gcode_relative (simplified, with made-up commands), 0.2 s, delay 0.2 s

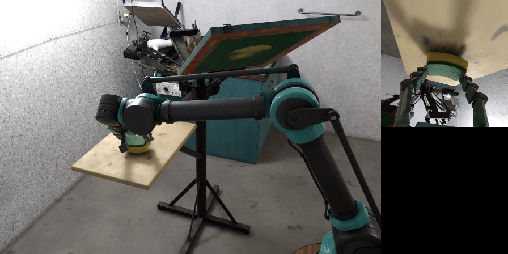R 952 -96 52, 15 -63 -76, 97 23 0, 77. Camera 383 749 667, 34 -80 -50, -93 -38 -2

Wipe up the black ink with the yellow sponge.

G91 G1 X-1.0 Y-1.1 Z-6.6 A0.0 B0.0 C0.0 S76.0
